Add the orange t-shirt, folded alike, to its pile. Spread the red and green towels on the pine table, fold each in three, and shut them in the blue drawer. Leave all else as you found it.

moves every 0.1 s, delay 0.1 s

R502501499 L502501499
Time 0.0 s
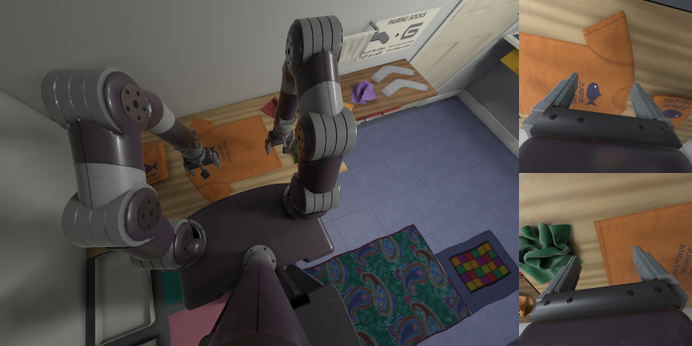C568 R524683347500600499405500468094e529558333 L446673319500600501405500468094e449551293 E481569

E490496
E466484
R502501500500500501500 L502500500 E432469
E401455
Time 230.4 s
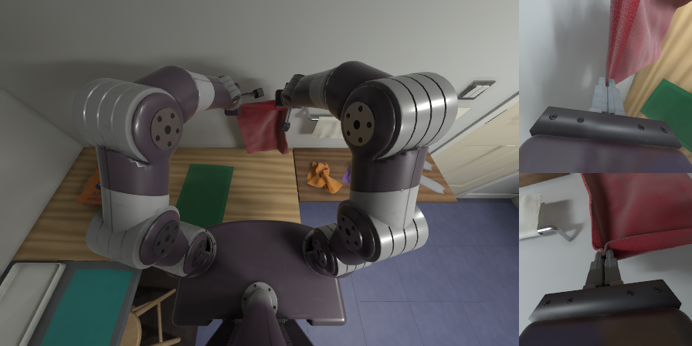C560 R525615388501571571400500501007e540541288 L479615389501571571499571429004e461543289 E500560

hold
hold
hold
hold
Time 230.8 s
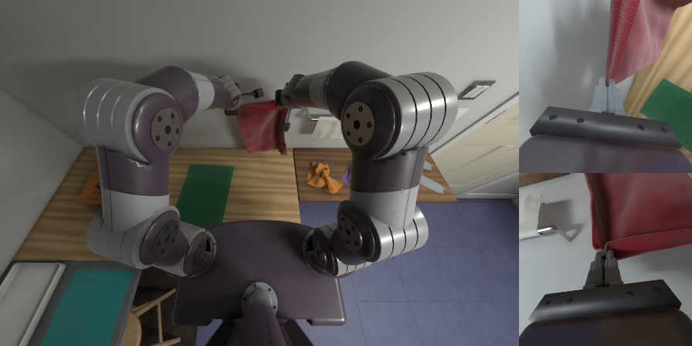C560 R525615388501571571400500501007e540541288 L479615389501571571499571429004e461543289 E500560

hold
hold
hold
hold
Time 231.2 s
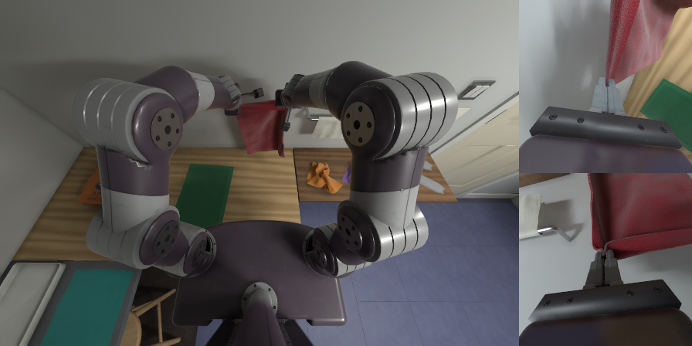C560 R525615388501571571400500501007e540541288 L479615389501571571499571429004e461543289 E500560

hold
hold
hold
hold
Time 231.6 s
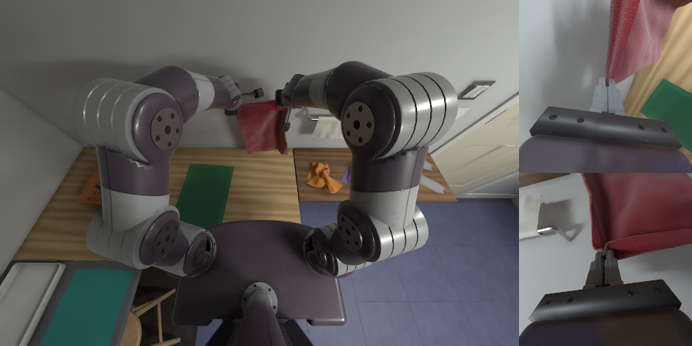C560 R525615388501571571400500501007e540541288 L479615389501571571499571429004e461543289 E500560

hold
B497500500
B488500500
B477500500
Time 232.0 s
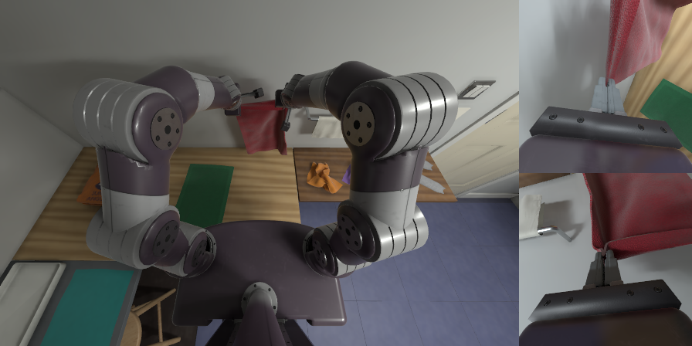C560 R525615388501571570400500501007e540541287 L479615389501571570499570429004e461543288 E500560

B474500500
B483500500
hold
hold
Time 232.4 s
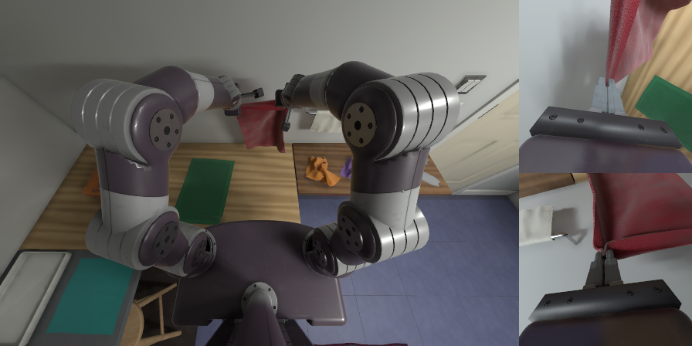C559 R525613389501570571400500501007e540541292 L479613390501570571499571430004e461543292 E500560

hold
hold
hold
hold
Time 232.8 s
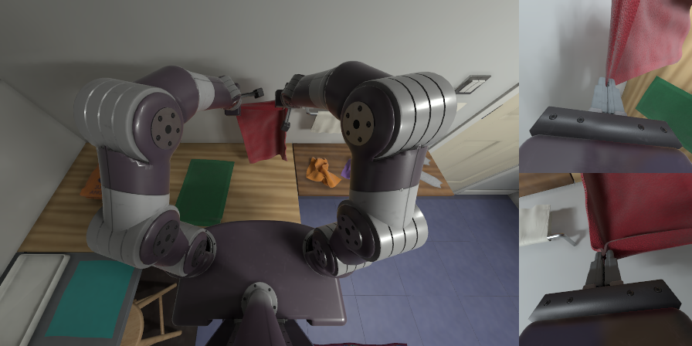C560 R525615388501571570400500501007e540541287 L479615389501571570499570429004e461543288 E500560

hold
hold
hold
R500501499 L500501499
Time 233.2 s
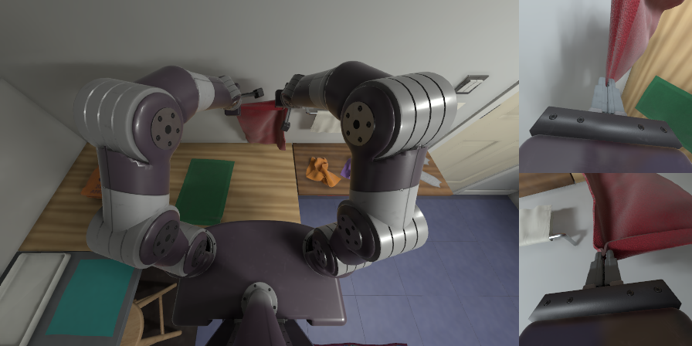C560 R525615388501571571400500501007e540541288 L479615389501571571499571429004e461543289 E500560

hold
hold
hold
hold
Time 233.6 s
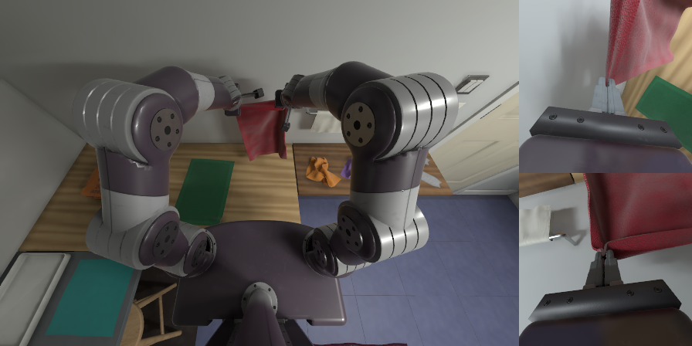C560 R525615388501571571400500501007e540541288 L480615389501571571499571429004e461543289 E500560

hold
hold
hold
hold
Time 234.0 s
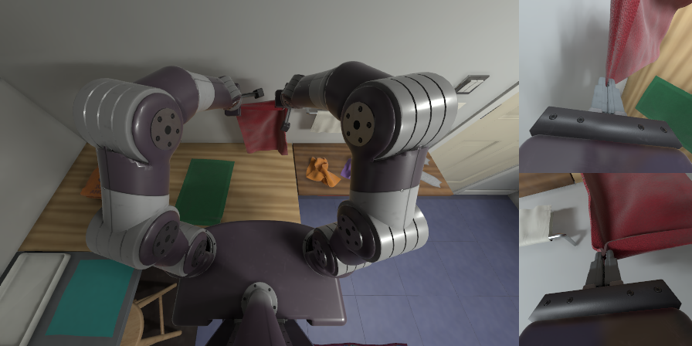C560 R525615388501571571400500501007e540541288 L480615389501571571499571429004e461543288 E500560

R501501500500498498500 L500501500500500500500
R501501501500496496500 L501501501
R502502502500493493500 L502501502
R503502502499491491500 L502502502500500500500
